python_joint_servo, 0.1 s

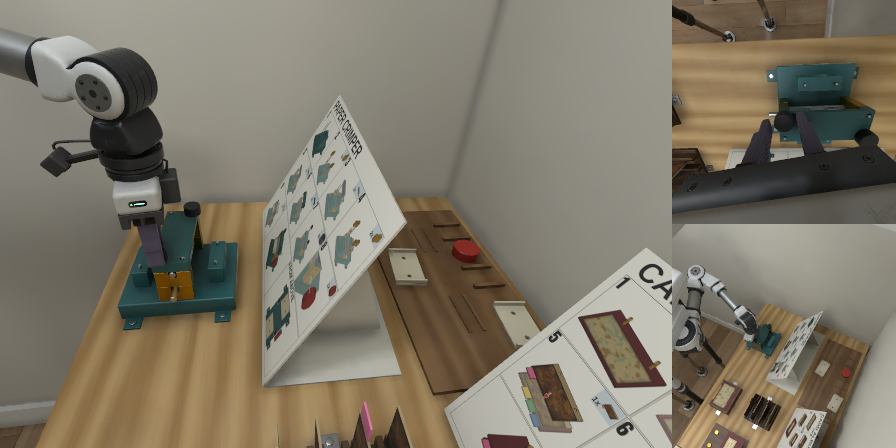R joints -108 98 94 143 88 81 148, 474 178 125, 0 0 -100, 4 100 0, 35. Torso joints 676. Base. Camera 511 -305 480, 37 74 -57, 91 -40 7
arm.servo_j([-1.893, 1.714, 1.645, 2.498, 1.543, 1.411, 2.588])
arm.gripper.move(0.035)
torso.move(0.676)
base.move(0.000, 0.000, 0.000)

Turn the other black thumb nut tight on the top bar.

arm.servo_j([-1.896, 1.720, 1.648, 2.495, 1.533, 1.399, 2.169])
arm.gripper.move(0.036)
